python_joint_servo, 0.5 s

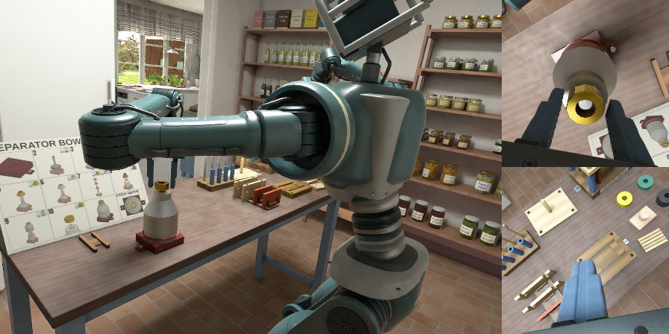R joints 133 75 -99 131 -96 103 79, 388 -345 366, 50 -28 -82, -49 -87 0, 0. L joints 80 60 -77 114 -93 97 -167, 412 261 174, 0 1 -100, 65 76 0, 44. Torso joints 350. Base. Camera -257 727 470, 61 -74 -28, -75 -65 10
right.servo_j([2.316, 1.311, -1.726, 2.287, -1.671, 1.795, 1.383])
right.gripper.move(0.000)
left.servo_j([1.392, 1.049, -1.336, 1.996, -1.621, 1.685, -2.917])
left.gripper.move(0.044)
torso.move(0.350)
base.move(0.000, 0.000, 0.000)

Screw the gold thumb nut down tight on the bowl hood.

right.gripper.move(0.004)
left.servo_j([1.364, 1.037, -1.316, 1.990, -1.635, 1.697, -2.137])
